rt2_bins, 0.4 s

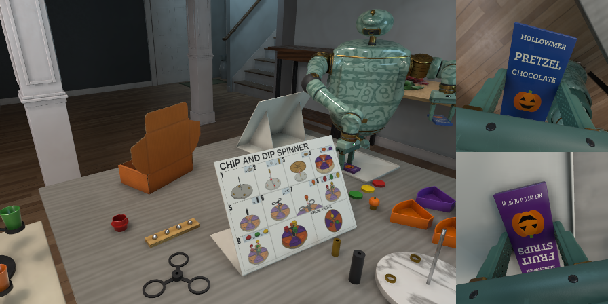R 593 -94 16, 0 0 -100, 81 -59 0, 54. L 357 299 189, 0 -1 -100, 1 -100 1, 64. Base. Camera 1950 -237 617, -89 -25 -39, -27 96 -1

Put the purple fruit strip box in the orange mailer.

0 128 126 160 129 127 127 151 128 128 128 128 128 128 127 128 128 128
